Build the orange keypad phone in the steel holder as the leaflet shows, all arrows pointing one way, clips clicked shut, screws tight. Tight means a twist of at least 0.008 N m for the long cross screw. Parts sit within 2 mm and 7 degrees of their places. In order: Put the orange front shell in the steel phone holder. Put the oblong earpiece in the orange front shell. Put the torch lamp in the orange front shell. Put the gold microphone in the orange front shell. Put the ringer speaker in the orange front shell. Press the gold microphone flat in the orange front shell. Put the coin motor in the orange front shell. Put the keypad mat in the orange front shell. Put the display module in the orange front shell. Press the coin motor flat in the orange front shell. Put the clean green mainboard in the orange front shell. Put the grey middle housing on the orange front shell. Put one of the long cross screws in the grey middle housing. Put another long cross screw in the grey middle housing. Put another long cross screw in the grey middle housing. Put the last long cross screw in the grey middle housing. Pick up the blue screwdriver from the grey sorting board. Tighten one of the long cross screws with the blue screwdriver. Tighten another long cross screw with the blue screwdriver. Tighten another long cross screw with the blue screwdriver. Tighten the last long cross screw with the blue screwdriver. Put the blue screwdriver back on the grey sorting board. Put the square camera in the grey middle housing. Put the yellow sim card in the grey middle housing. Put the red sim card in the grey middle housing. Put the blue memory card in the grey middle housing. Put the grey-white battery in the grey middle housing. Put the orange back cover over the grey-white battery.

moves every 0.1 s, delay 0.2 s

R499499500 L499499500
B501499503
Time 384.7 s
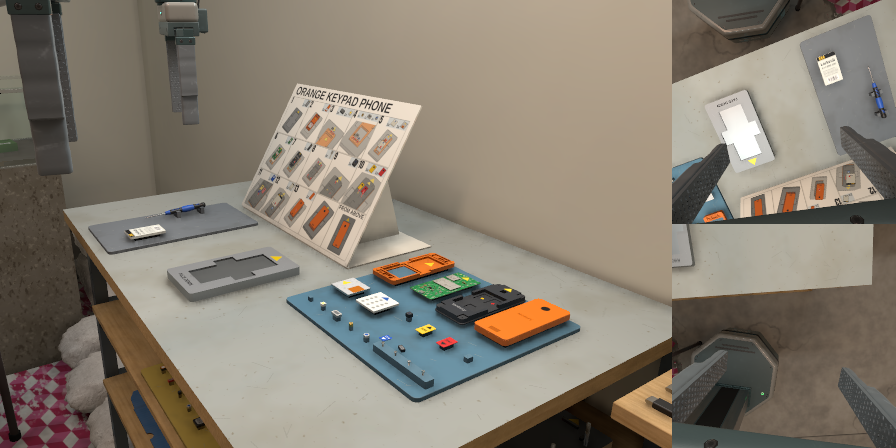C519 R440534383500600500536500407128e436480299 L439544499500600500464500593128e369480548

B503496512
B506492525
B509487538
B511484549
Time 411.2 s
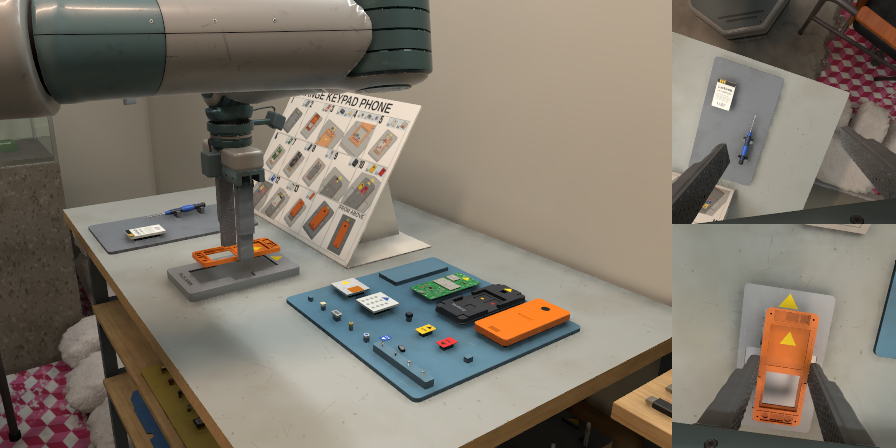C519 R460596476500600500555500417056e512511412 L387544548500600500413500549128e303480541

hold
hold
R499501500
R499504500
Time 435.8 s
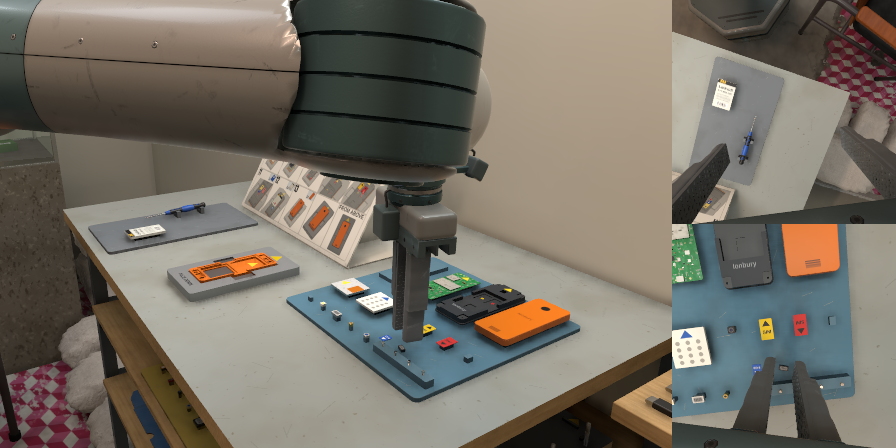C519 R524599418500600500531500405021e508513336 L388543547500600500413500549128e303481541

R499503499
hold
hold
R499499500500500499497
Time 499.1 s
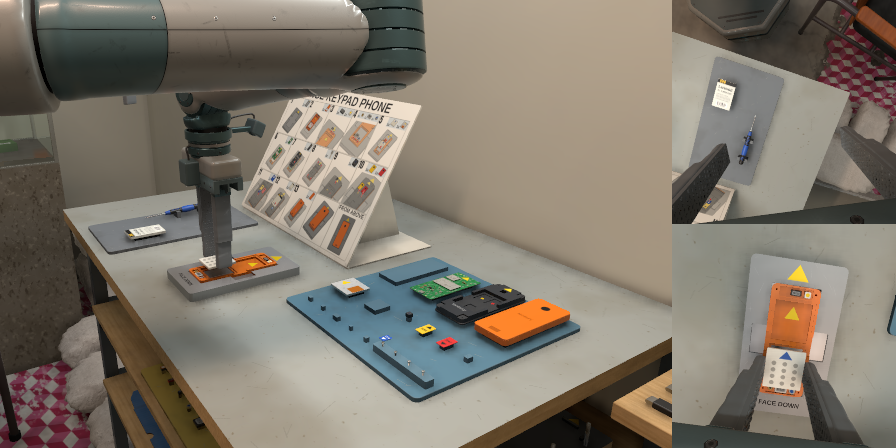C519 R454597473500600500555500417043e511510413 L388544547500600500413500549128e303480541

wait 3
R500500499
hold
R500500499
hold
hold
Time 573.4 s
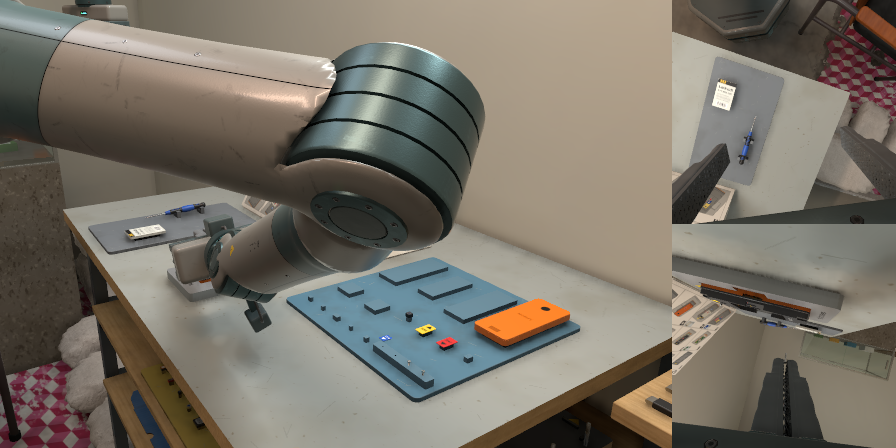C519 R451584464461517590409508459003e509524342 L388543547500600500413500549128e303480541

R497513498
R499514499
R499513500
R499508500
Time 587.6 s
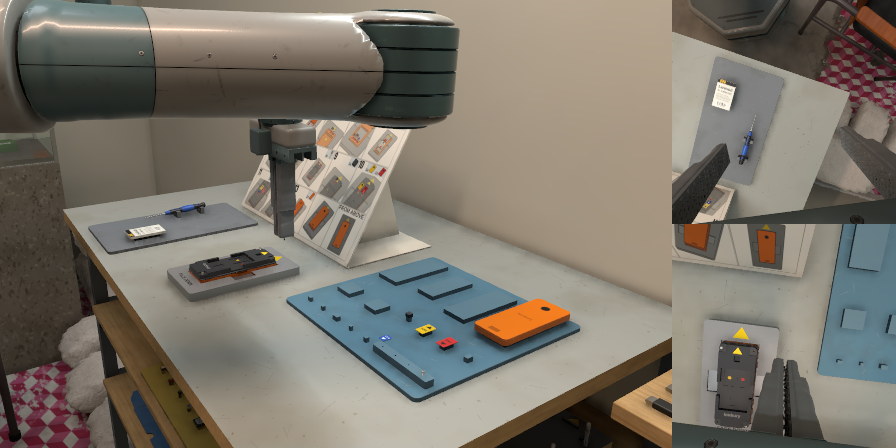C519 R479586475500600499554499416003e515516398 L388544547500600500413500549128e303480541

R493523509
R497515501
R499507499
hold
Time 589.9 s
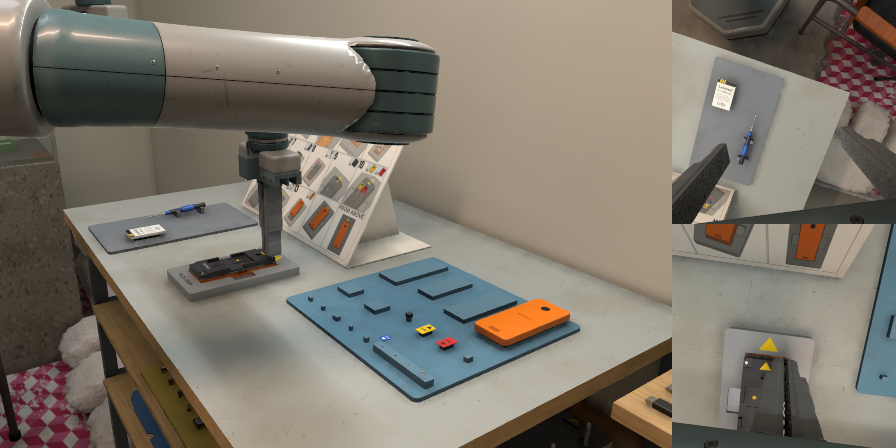C519 R475596480500600500554500416003e513521404 L388544547500600500413500549128e303480541

hold
hold
R499500499
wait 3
R498500499
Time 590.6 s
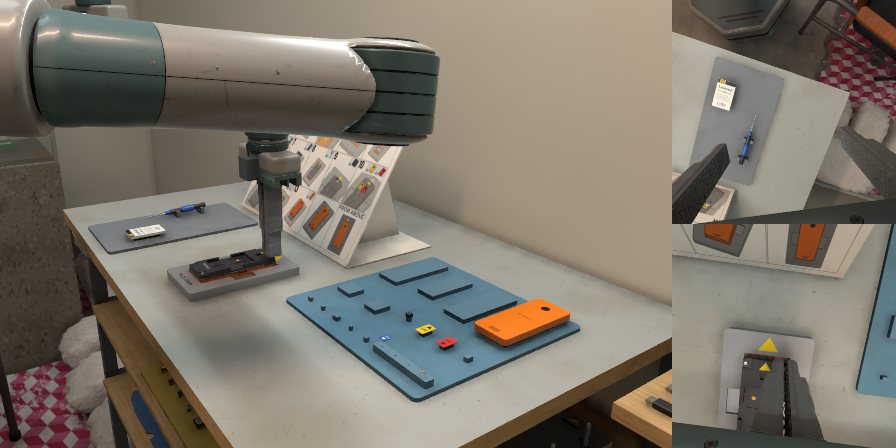C519 R475597480500600500554500416003e513522404 L388544547500600500413500549128e303480541

R498501499
R498502499
hold
R498501499
R498500499500500500510
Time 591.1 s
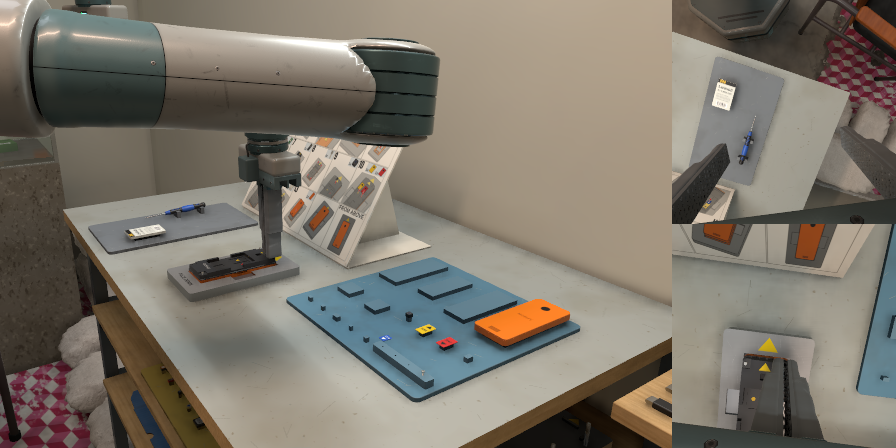C519 R475597480500600500554500416003e513522404 L388544547500600500413500549128e303480541

hold
hold
hold
R500498500
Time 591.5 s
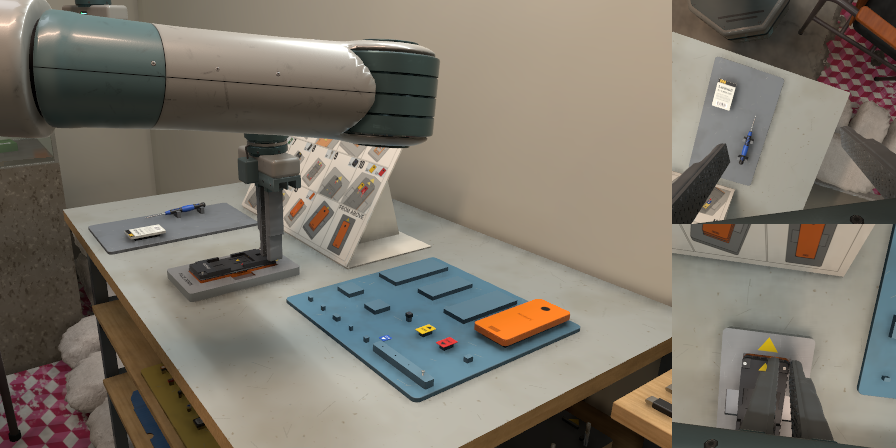C519 R475598480500600500554500416013e513522404 L387544547500600500413500549128e303480541

R500493500
R500486500
R503482502
R505482503
R505488503
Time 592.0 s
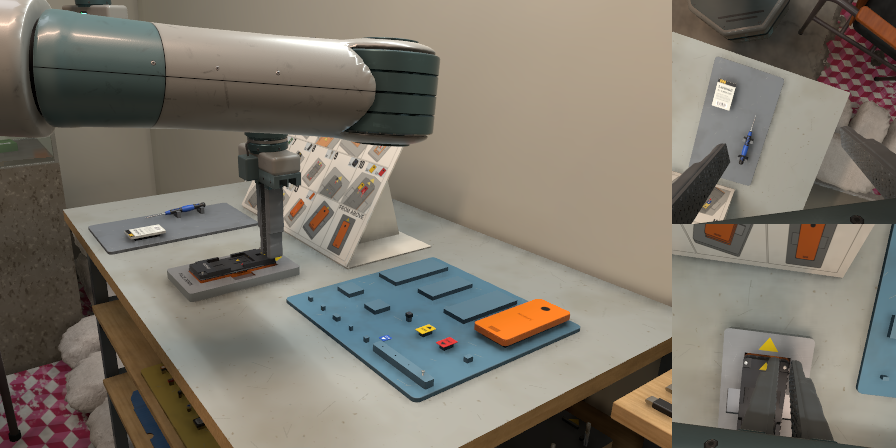C519 R475595480500600500554500416013e513521404 L388544547500600500413500549128e303480541

hold
hold
hold
R503489494e501491497 L505508499500506500500
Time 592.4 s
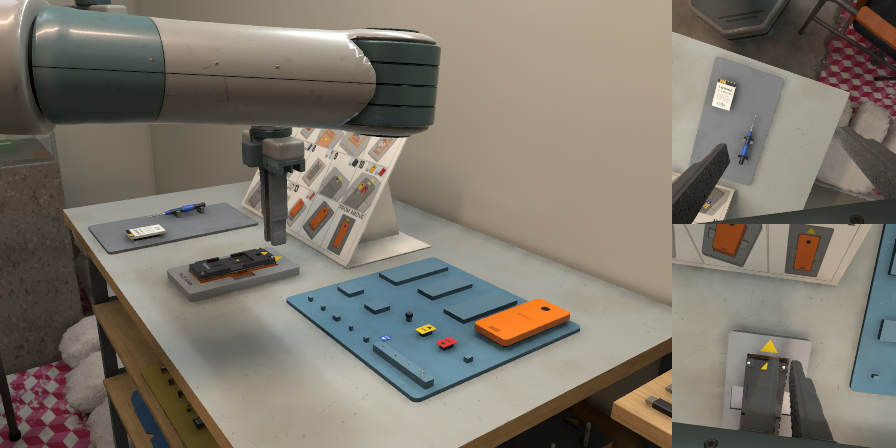C519 R477592481500600500554500416013e514519404 L388544547500600500413500549128e303480541

R507480487e503489488 L511516499500513500500
R516477473e506488471 L514521498500524500500
R523482460e507491457 L513520498500534500500
R530489449 L512518498500540500500
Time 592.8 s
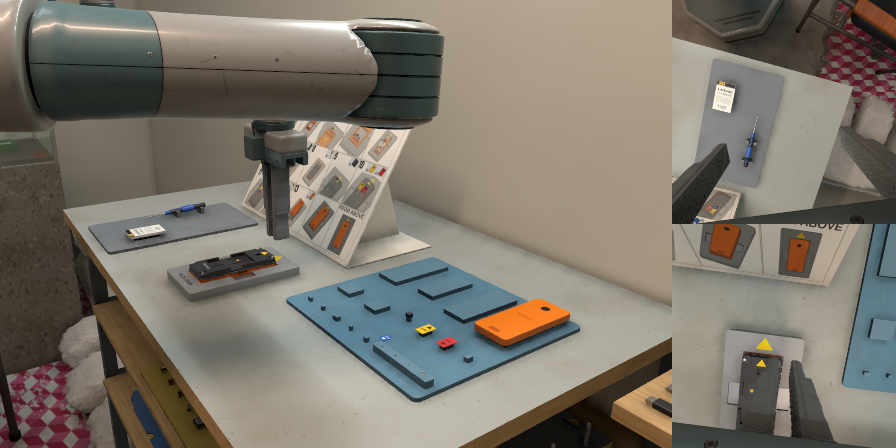C519 R479587477500600500554500416013e515516400 L391548548500600500420500560128e306483542

R533494443500499500500 L511516498500542500490
R534497441 L510515498500542499500
R535499440 L510515499500543499490e512513502
R534499440 L510516499500543499500
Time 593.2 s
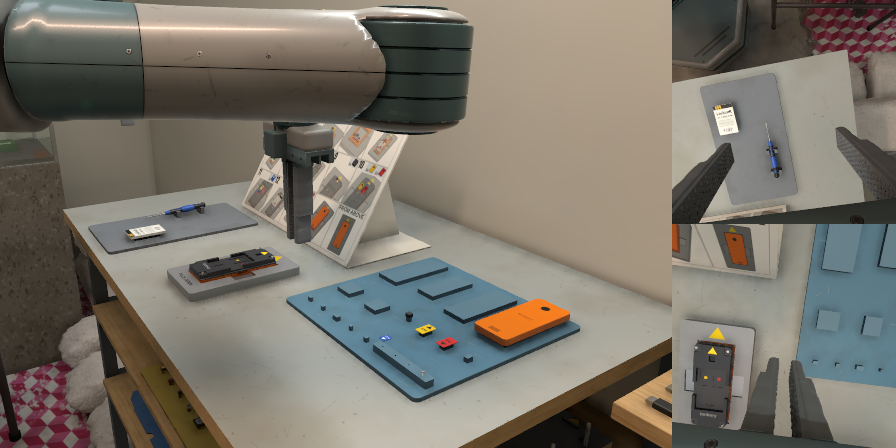C519 R491584459500600501555501416013e517514377 L395554547499600500459500591118e310488543

R535499440499500500500 L510516500501543500490
R534499440 L510516499501542500500
R535499441 L510516499500542500489
R535499441 L510516499500542499500
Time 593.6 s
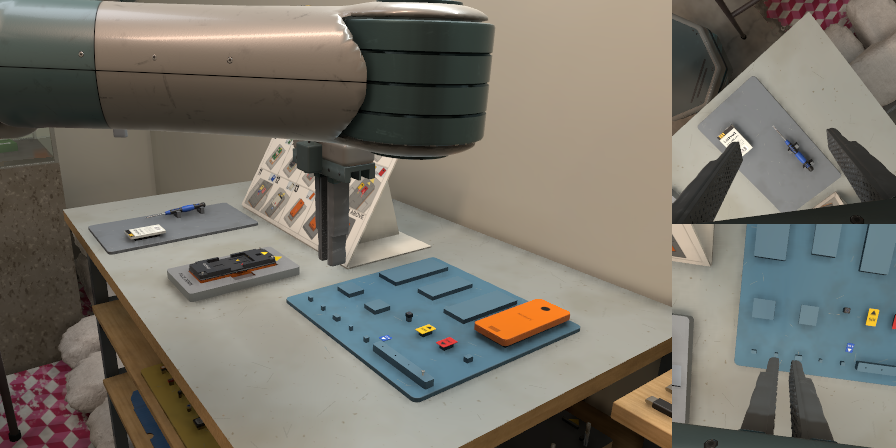C519 R502584440500600501555501416013e515514358 L399559547500600500504500600098e313492543

R535499440 L509516500500543499490e512513501
R534500440 L509515499500543499500e512510500
R534502441 L509515499500543500490
R530510447 L510515499500543500500
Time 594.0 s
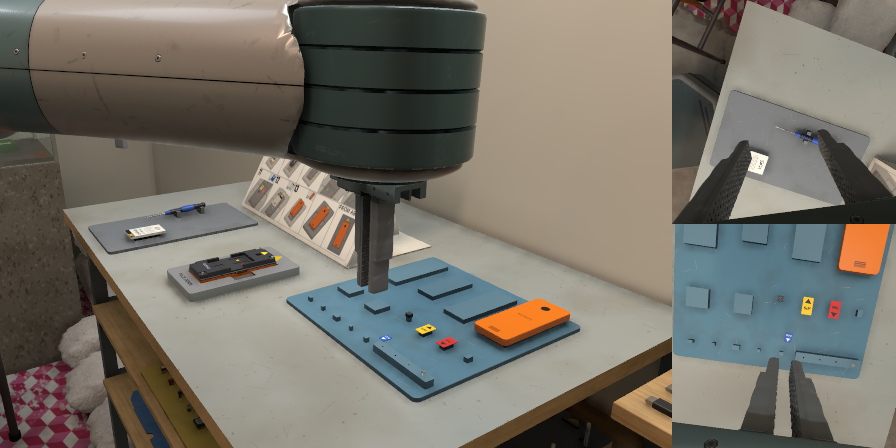C519 R516584417500600500555500416013e506512332 L403566547500600500559500581077e318498544

R526518456 L510515500500543500490
R516524471 L510516500500542499500
R508525485 L509517500500542499489e512510499
R502517494 L509517499500542499500
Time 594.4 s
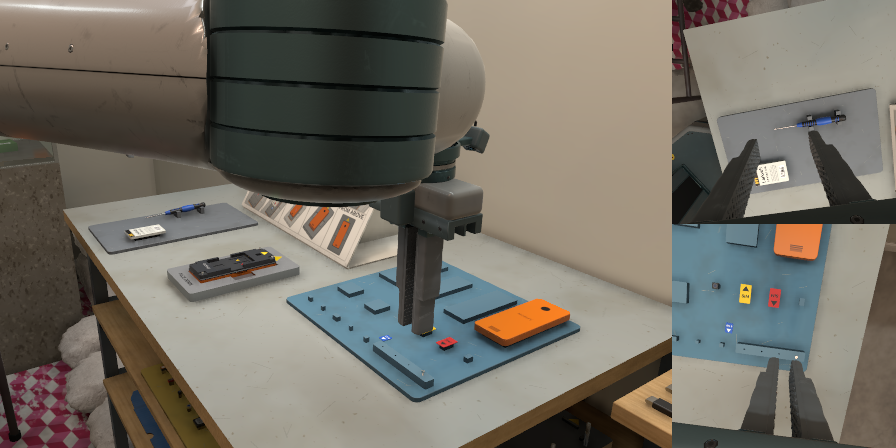C519 R526590401500600500555501416013e499511321 L407571547499600499591501541057e322502544

R500508498 L508517499501543499490
L508516499501543499500
L508516499500543500500
R498499500500499500500 L507517499500543500500
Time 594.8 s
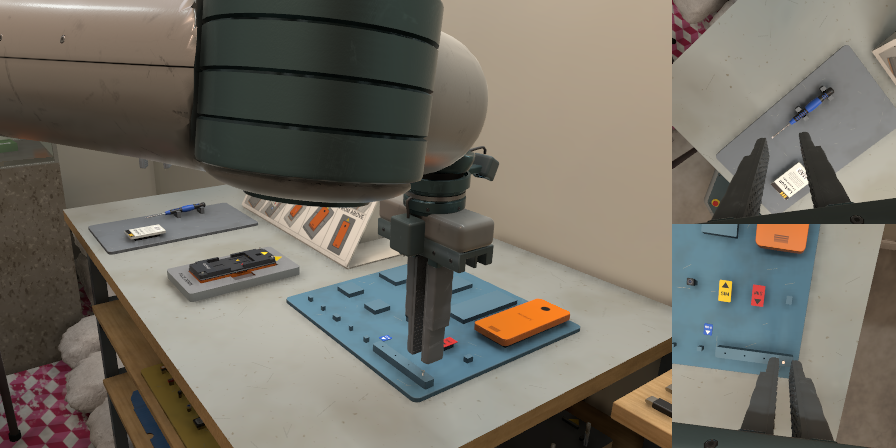C519 R527595400500600500555500416013e499511320 L410577547500600500600500497036e324505544

L507517499500543500500e510511498
Re502502502 L506519499500543499500e509509499
L505521499500541499500
L503523500500532499500
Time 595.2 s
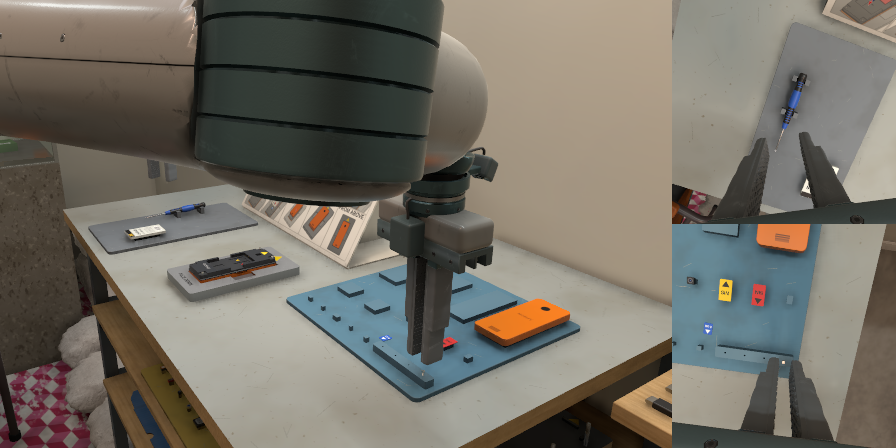C519 R527595400500600500555500417013e499511320 L413584546499600500581500441036e329510543

L501523500500521500500
L500517500500510500500
hold
hold
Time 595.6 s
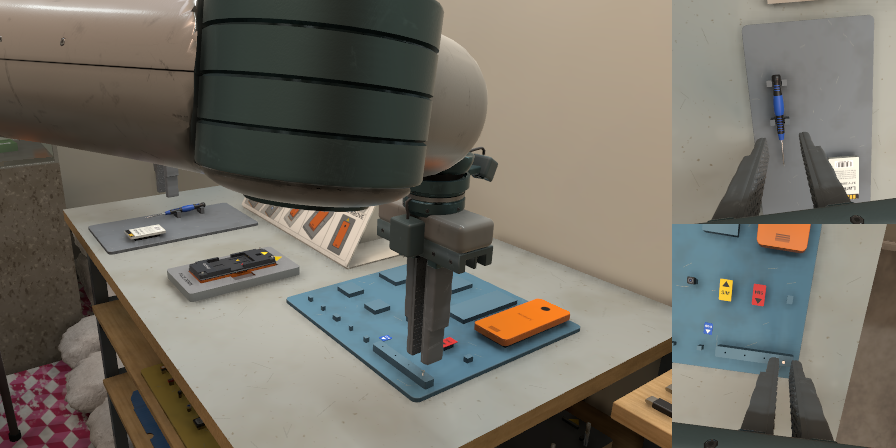C519 R527595400500600500555500417013e499511320 L414592546499600500560500420036e330514543

L498499499
hold
hold
hold
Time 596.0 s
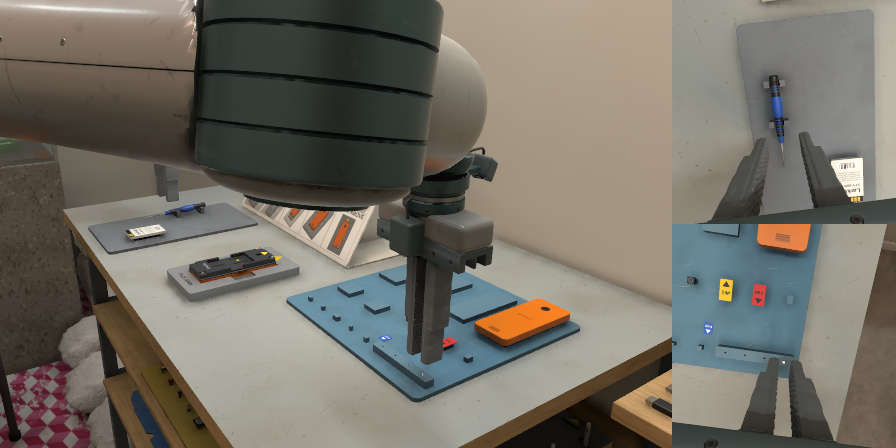C519 R527595400500600500555500417013e499511320 L414593546500600500559500419036e330515543

R499498500
L498498499
hold
R499498500
L498499500
L498499500
hold
R498502500
R498509500
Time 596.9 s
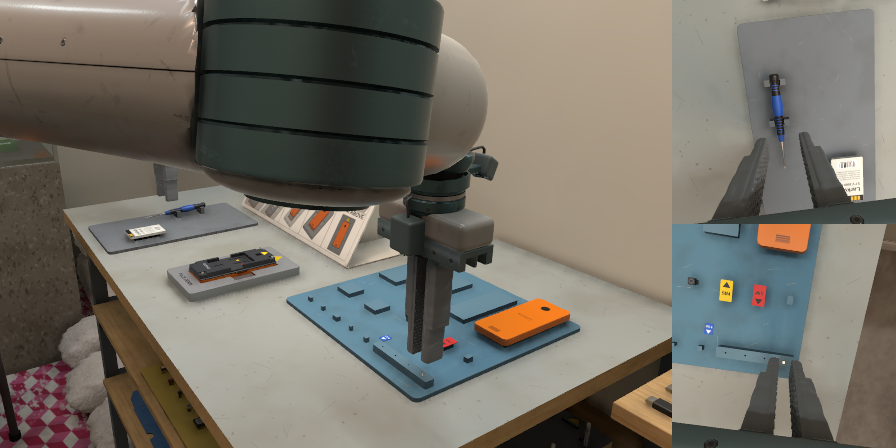C519 R527594400500600500555500417013e499511320 L414593546500600500559500419036e330515543

R498515500
R499516500
R499512500
hold
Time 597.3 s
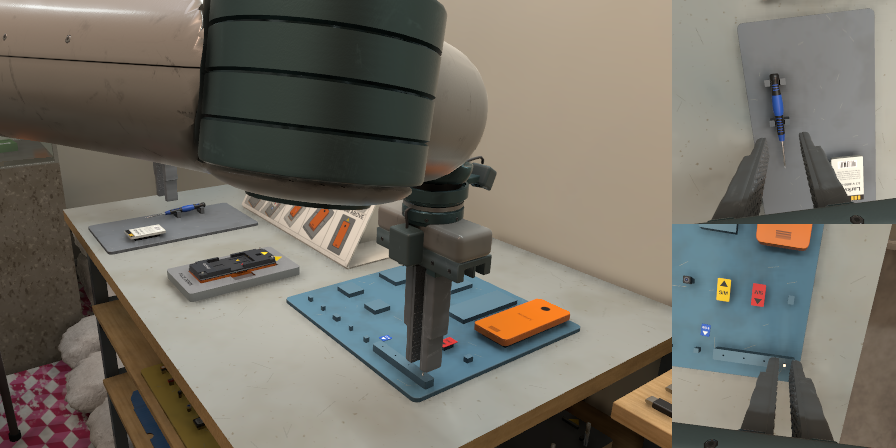C519 R527599400500600500555500417013e500512321 L414593546500600500559500419036e330515543

hold
hold
R499499499500500500487
hold
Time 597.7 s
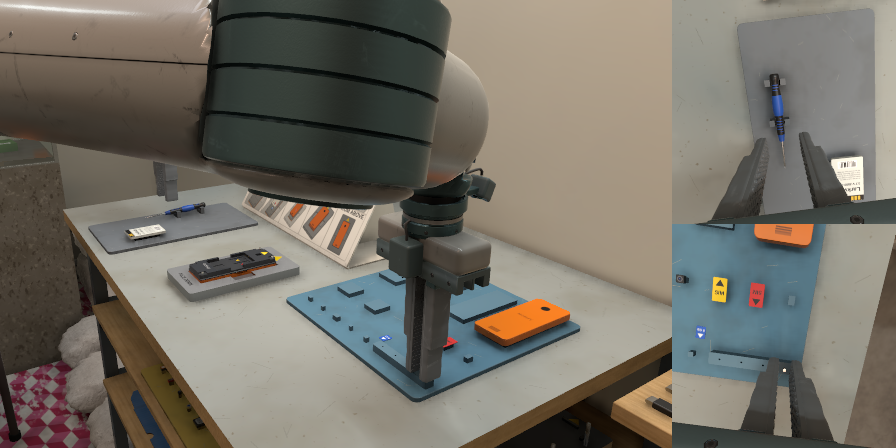C519 R527601400500600500555500417013e500512322 L414593546500600500559500419036e330515543

hold
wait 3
R498487500
R497474502
R490461508
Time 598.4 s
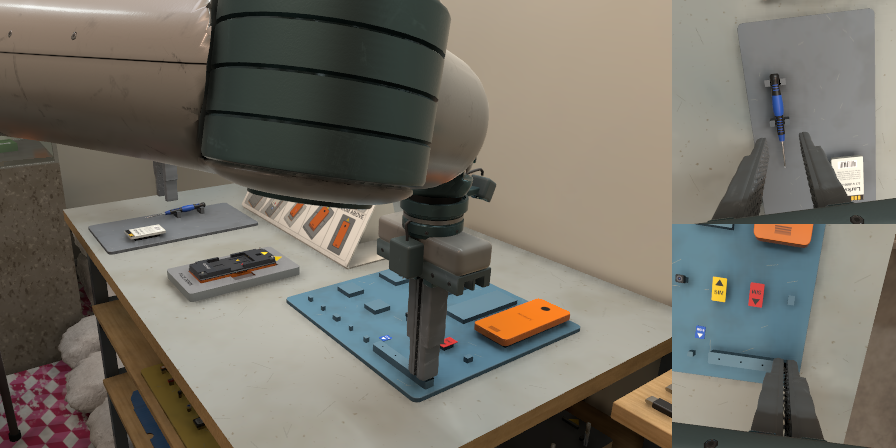C519 R527601400500600500555500417003e500512322 L414593546500600500559500419036e330515543

R480457516
R467465528
R456476537
R449488543
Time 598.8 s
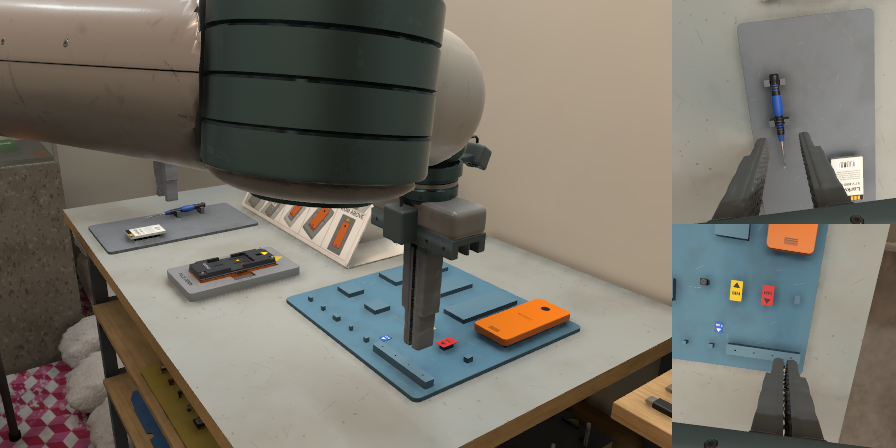C519 R524590402500600500555500417003e499511321 L414592546500600500559500419036e330515543

R447495545
R447498545
R447499545e523504552
R447499545e522502558
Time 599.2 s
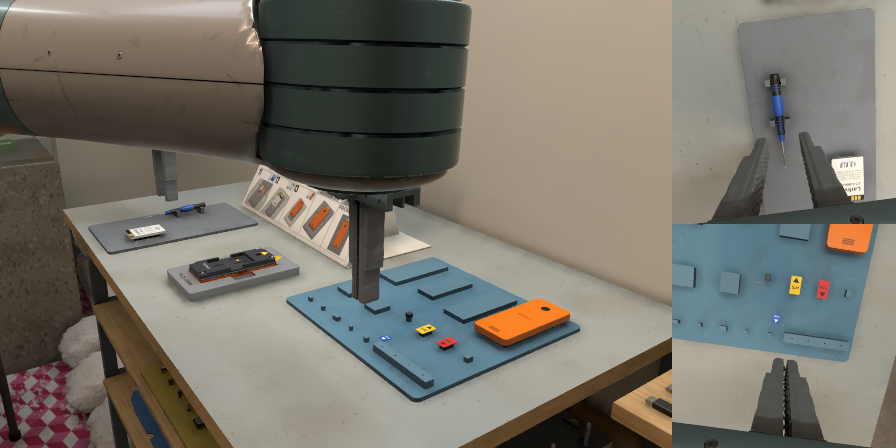C519 R506584418500600500555499417003e507513335 L414593546500600500559500419036e330515543

R446499546e520502564
R446499546e518503566
R446499545e514502571
R447498545e510502574
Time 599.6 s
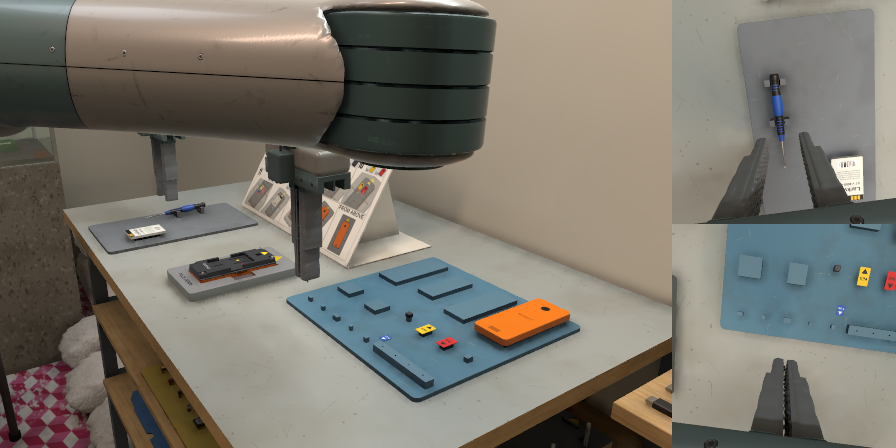C519 R488584434500600500555499417003e514514357 L414593546499600500559500419036e330515543

R447498545
R447499545
R447500545
R447501545
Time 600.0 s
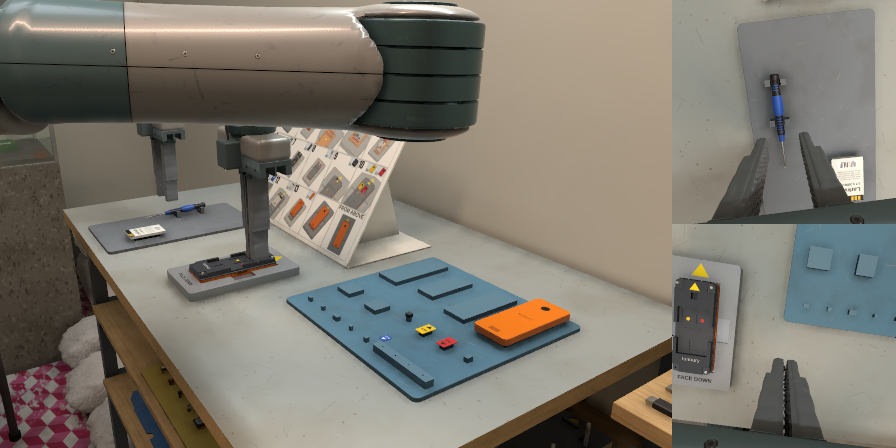C519 R472584448500600500555499417003e517514377 L414593546500600500559500419036e330515543

R448503544e485506576
R454511538501500500500e482508567
R462519531
R476525518
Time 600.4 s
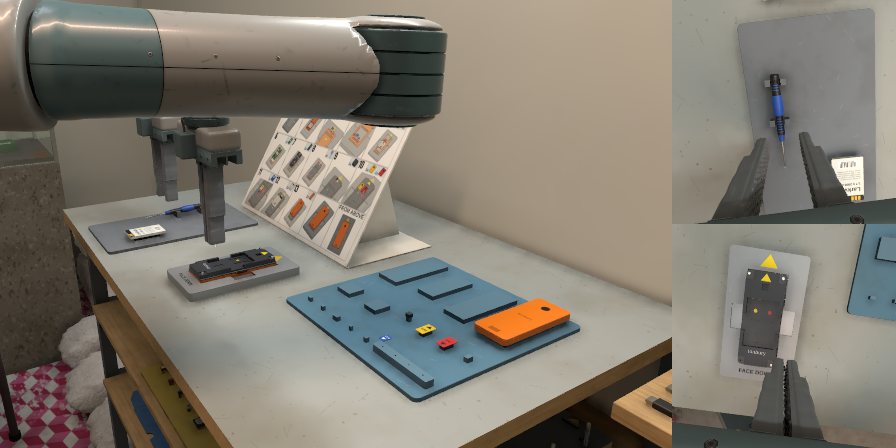C519 R454585464500600499555499417003e514516405 L414593546500600500559500419036e330515543

R488524509
R496517502
hold
hold
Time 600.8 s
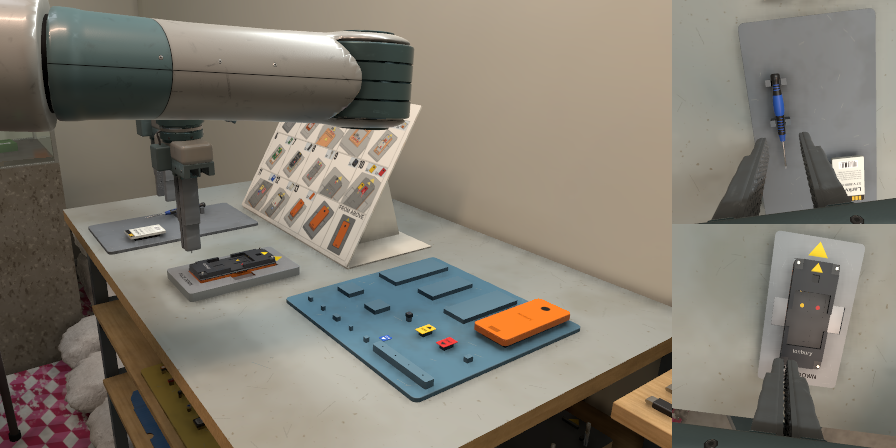C519 R444593473500600500555500417003e509522419 L414593546500600500559500419036e330515543

hold
R499499499
hold
hold
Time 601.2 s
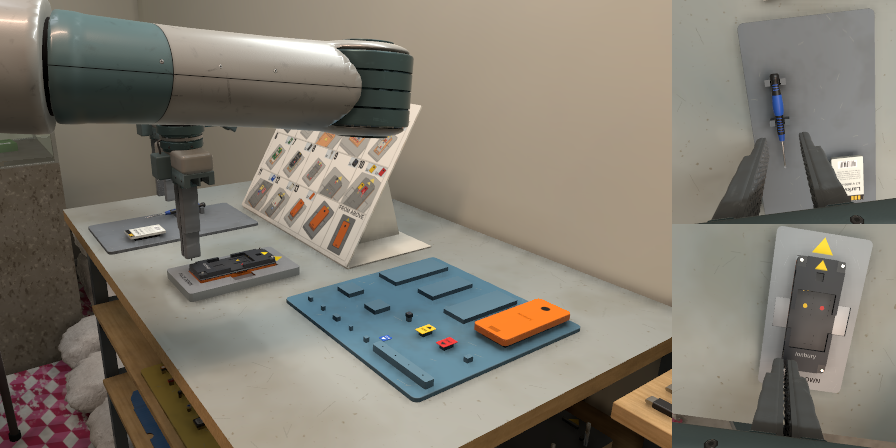C519 R444595473500600500555500417003e509522419 L414593546500600500559500419036e330515543

hold
R500499498
hold
hold
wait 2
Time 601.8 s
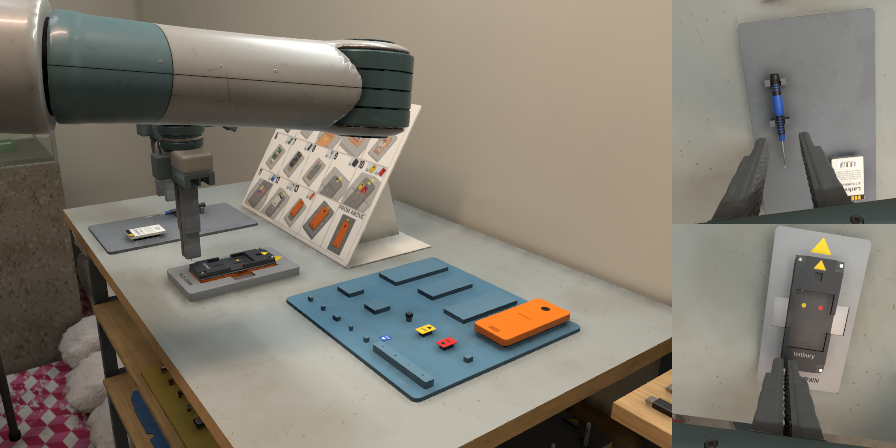C519 R444595472500600500555500417003e509522418 L414593546500600500559500419036e330515543

R499501500
R499502500
R498503500
R498503499
R499503499
R499503499
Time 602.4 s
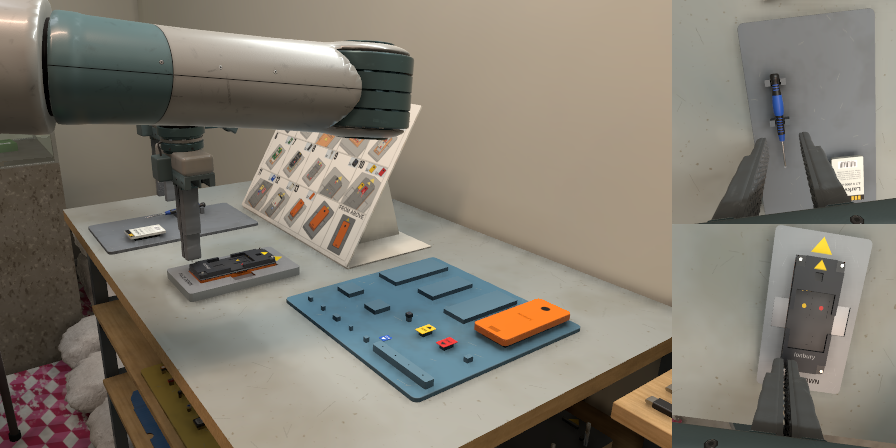C519 R444595472500600500555500417003e509523418 L414593546500600500559500419036e330515543

hold
hold
hold
hold
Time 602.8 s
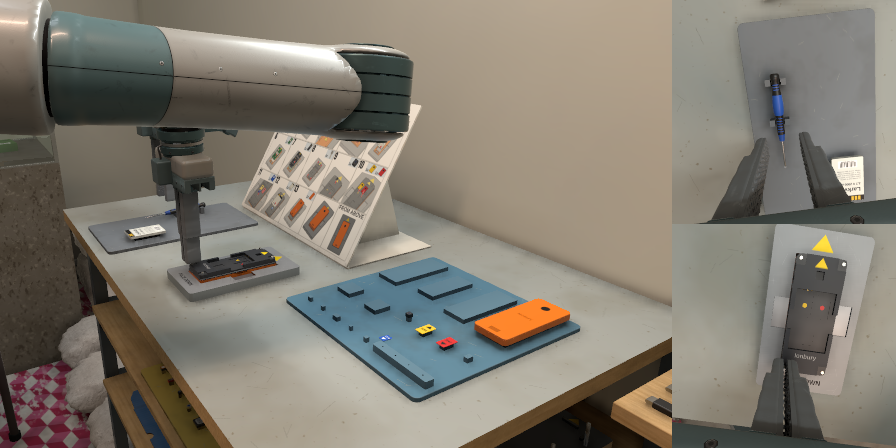C519 R444597472500600500555500417003e509524418 L414593546500600500559500419036e330515543

R499500499
R499501499
R499502499
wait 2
R499500500500500500510
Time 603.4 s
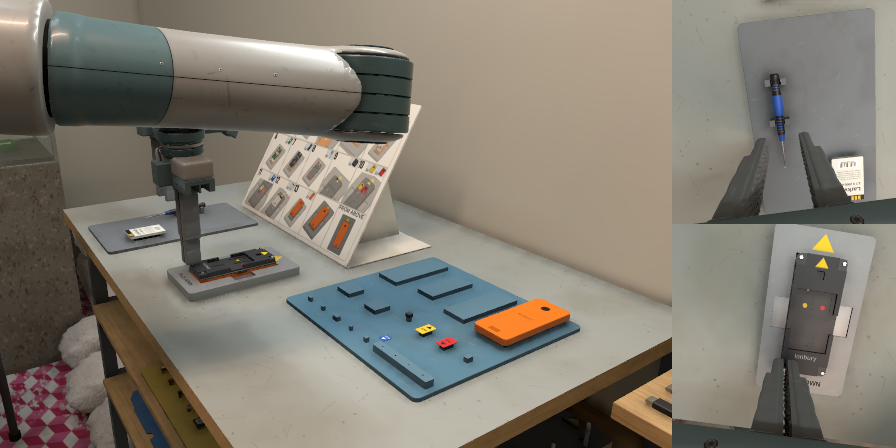C519 R444597472500600500555500417003e509524418 L414593546500600500559500419036e330515543

hold
hold
hold
R499498499
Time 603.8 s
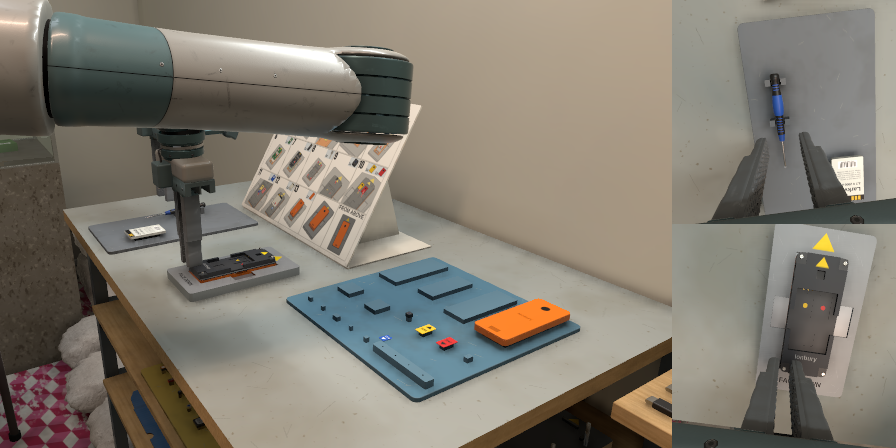C519 R444598472500600500555500417013e509524418 L414593546500600500559500419036e330515543

R499492499
R500486500
R503482502
R505483503
R505488503
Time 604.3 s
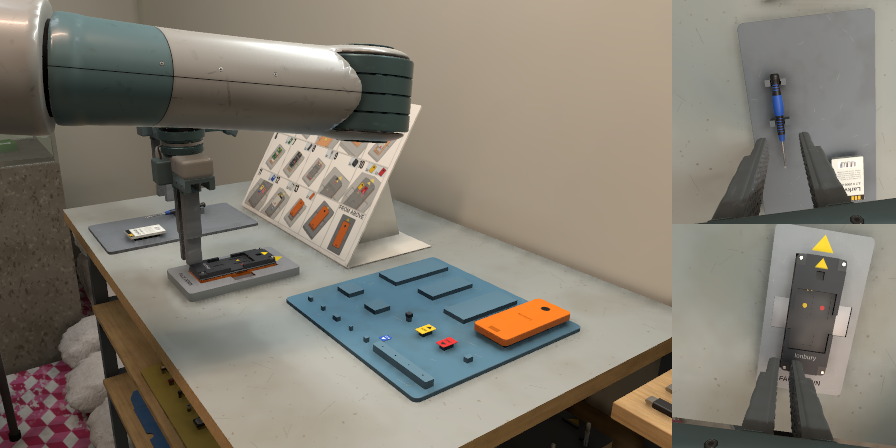C519 R444595472500600500555500417013e509522418 L414593546500600500559500419036e330515543

hold
hold
hold
hold
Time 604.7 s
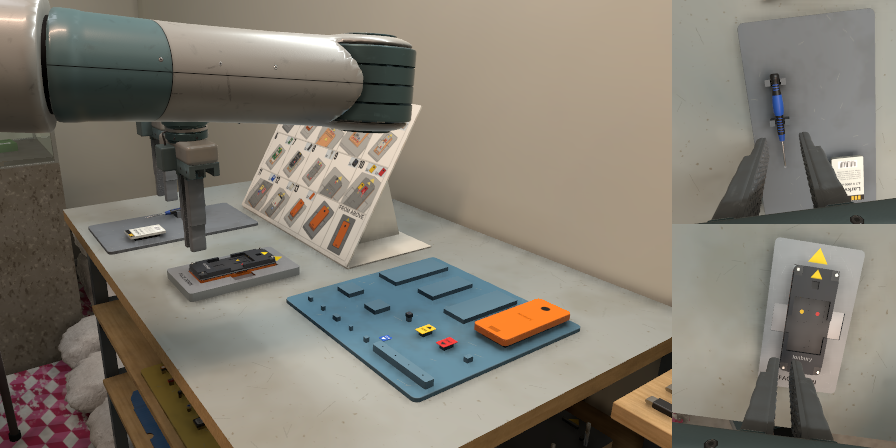C519 R446591473500600500555500417013e509521418 L414593546500600500559500419036e330515543

L497510500501502499490
L496521501501504499500
L495528501
L497524501
L498515500
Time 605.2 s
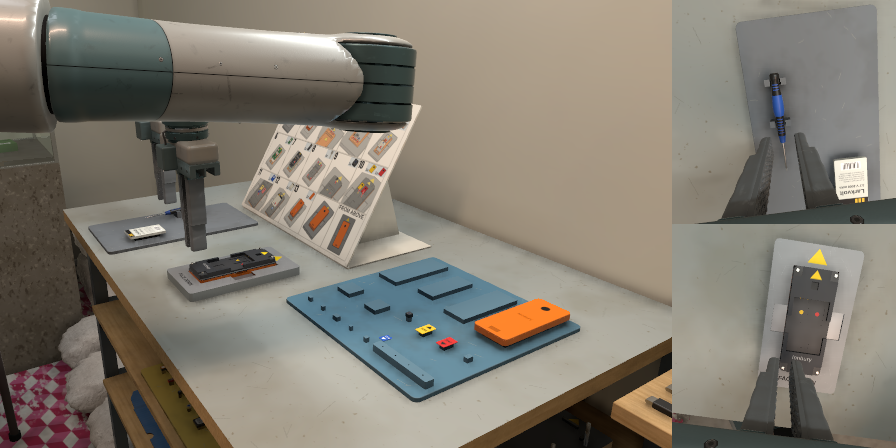C519 R446591473500600500555500417013e509521418 L414596547500600500557500418026e329517543

hold
L499501499
hold
L499499500500500500474
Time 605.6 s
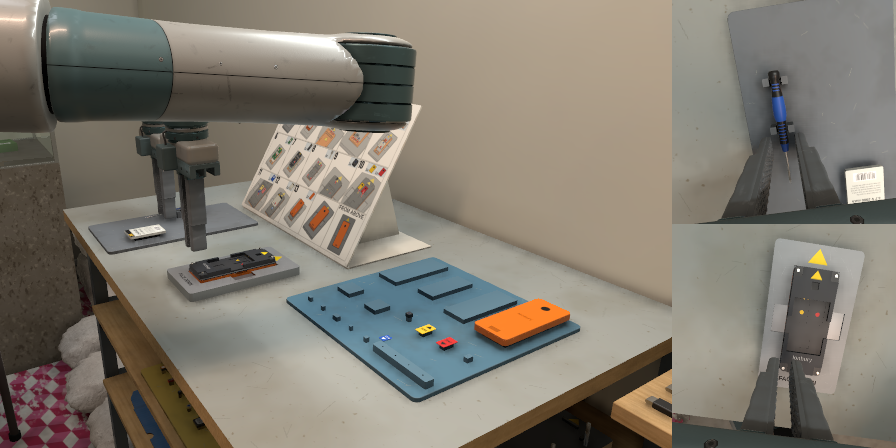C519 R446591474500600500555500417013e509521418 L413602547500600500556500417026e329521543

hold
hold
hold
hold
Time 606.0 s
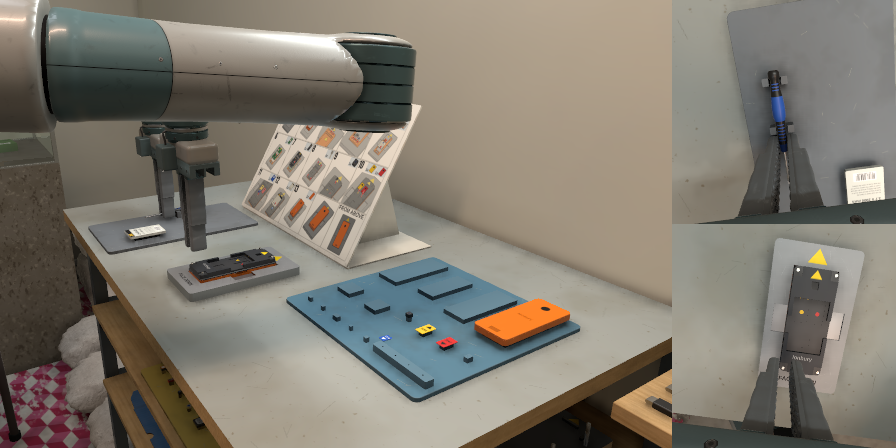C519 R446591473500600500555500417013e509521418 L413602547500600500556500417009e329521543

hold
Le502494500
Re500499501 Le505487499
L499499499500500500500e507481499
Le507483499
hold
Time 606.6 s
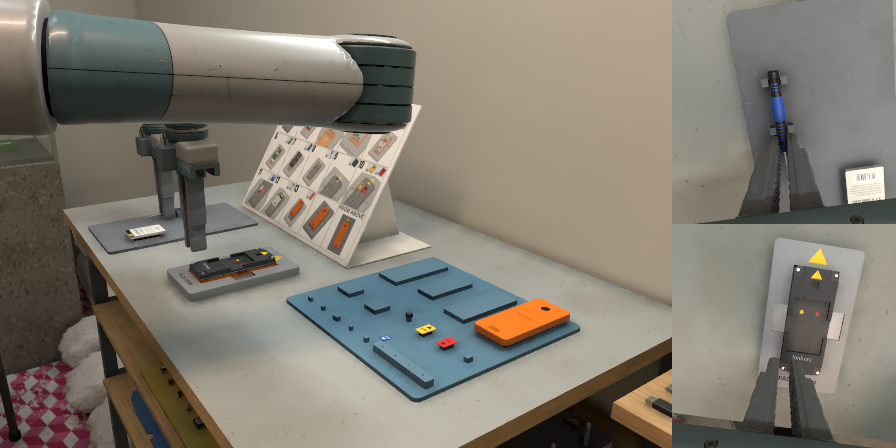C519 R446591474500600500555500417013e509520418 L413602547500600500556500417009e329517543

hold
hold
L499499500
hold
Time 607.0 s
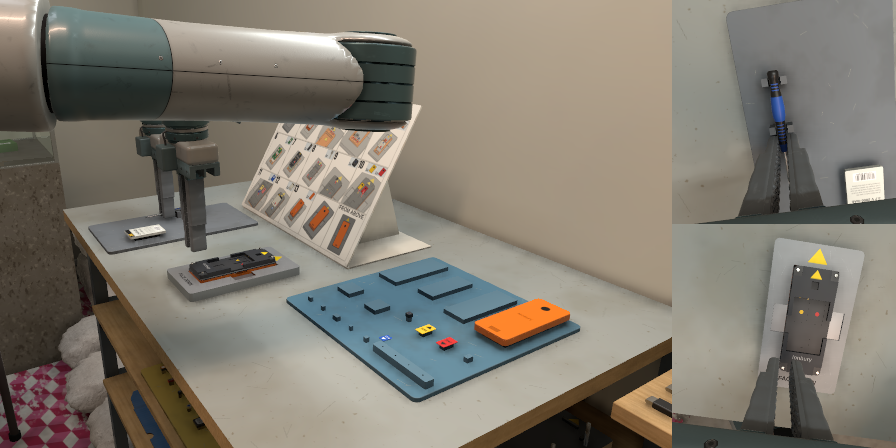C519 R446591474500600500555500417013e509520418 L413603547500600500556500417009e330514543

hold
L499487499
L499476499500497500500
L500469497500485500500
L500471495500470500500e502482499
L501477494500458500500
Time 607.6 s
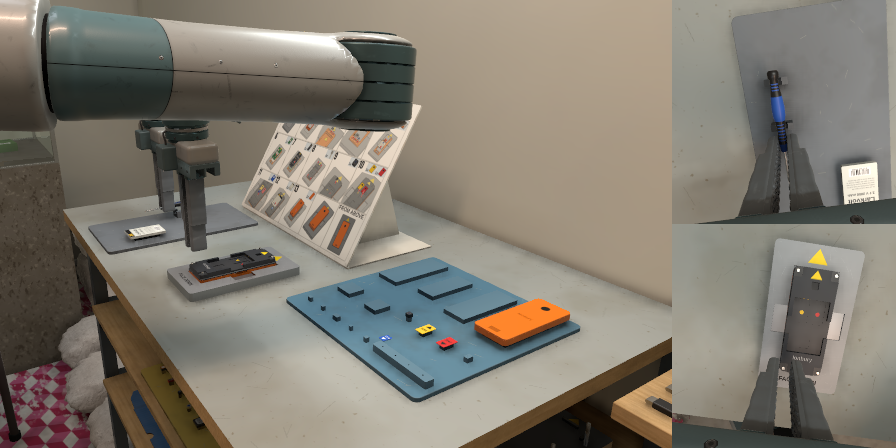C519 R446591474500600500555500417013e509520418 L413596547500600500560500420009e329511543

L502483495500452500500
L502487494499450500500
L502489494500449500500e506492498
L502490493500449500500e506491498
